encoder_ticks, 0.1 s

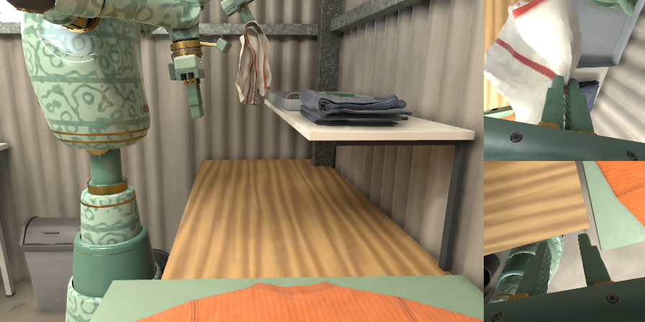R joints 68 81 -74 130 -134 99 21, 344 -351 1147, 14 -1 -99, -4 -100 1, 32. L joints 120 37 -93 107 118 -103 13, 491 142 1390, 53 -1 -85, 85 0 53, 4. Torso joints 514. Base. Camera 428 -1176 1229, 2 97 -23, 100 -2 0
2821,2969,1208,3527,521,3173,2290,32,3415,2465,985,3267,3394,876,2193,4,514,0,0,2048

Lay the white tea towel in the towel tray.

2822,2968,1208,3526,522,3173,2289,32,3396,2442,980,3199,3438,866,2150,6,514,0,0,2048
